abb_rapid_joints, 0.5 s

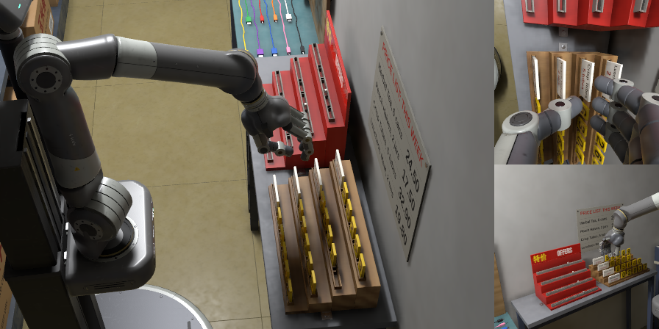R joints 23 -13 35 123 -12 51 1, 509 100 193, 43 -2 -90, 90 -3 43, 12, tips 0 -5 172, 30 31 178, 0 31 178, -30 31 178. Torso joints 602. Camera 291 -1091 1448, 7 68 -73, 99 -12 -2
MoveAbsJ [23.2,-13.4,35.4,122.8,-11.8,50.9,0.8], vmax, fine, tool0;
g_MoveTo 12.3;
Set_thumb [0.0,-4.6,171.8];
Set_index [30.3,31.0,178.2];
Set_middle [0.0,31.0,178.0];
Set_ring [-30.3,31.0,178.0];
Set_torso [602.1];

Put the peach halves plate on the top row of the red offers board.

MoveAbsJ [22.9,-14.0,34.7,121.8,-11.9,52.7,-0.3], vmax, fine, tool0;
g_MoveTo 12.0;
Set_thumb [0.0,-5.0,172.4];
Set_index [30.3,31.1,178.5];
Set_middle [0.0,30.6,178.0];
Set_ring [-30.3,30.6,178.0];
Set_torso [551.5];
